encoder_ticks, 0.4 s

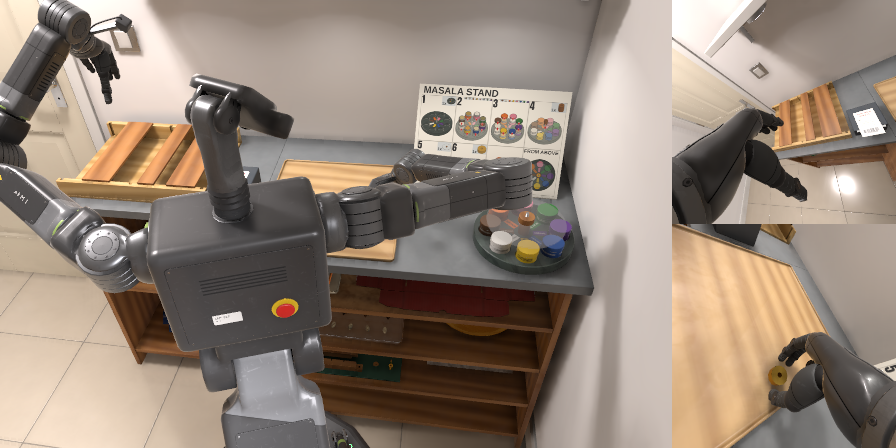R joints 65 81 -88 108 68 -34 16, 420 -380 31, -2 -1 -100, 94 33 -3, 46, tips 15 16 125, 24 78 125, 6 77 125, -10 40 66, -21 39 60. L joints 112 45 -65 90 79 -102 41, 494 242 465, 0 0 -100, -100 2 0, 96, tips 15 12 123, 21 -106 124, 4 -106 125, -13 -107 122, -28 -104 102. Torso joints 342. Base. Camera -759 -54 1053, 74 -12 -66, -20 -98 -5
2786,2975,1043,3278,2824,1662,2235,46,15,16,125,24,78,125,6,77,125,-10,40,66,-21,39,60,3317,2559,1306,3074,2944,884,2511,96,15,12,123,21,-106,124,4,-106,125,-13,-107,122,-28,-104,102,342,0,0,2048

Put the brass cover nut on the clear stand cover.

2777,2969,1039,3272,2813,1673,2241,42,15,19,125,24,75,125,6,74,125,-10,40,65,-21,39,59,3317,2559,1306,3074,2944,884,2511,96,15,12,123,21,-106,124,4,-106,125,-13,-107,122,-28,-104,102,342,0,0,2048
